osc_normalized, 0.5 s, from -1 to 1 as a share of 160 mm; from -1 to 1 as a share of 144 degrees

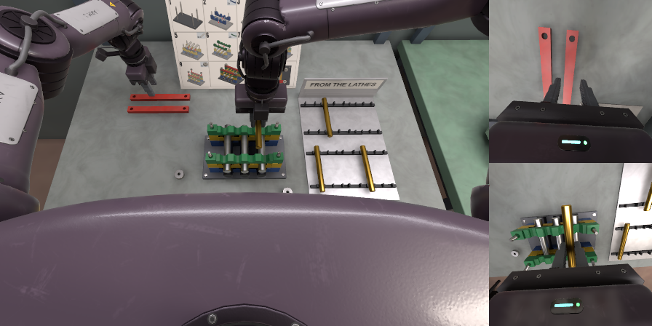R 435 -35 160, 0 -1 -100, 1 -100 1, 15. L 642 315 49, 0 0 -100, 100 0 0, 38. Base. Head 0 68. Camera 115 1 671, 37 0 -93, 0 -100 0

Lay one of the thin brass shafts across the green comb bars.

[-0.174, 0.544, -0.197, -0.001, 0.000, 0.000, 1.00, -0.004, 0.006, -0.003, 0.000, 0.000, 0.000, 0.32, 0.000, 0.000, 0.000, 0.000, 0.000]
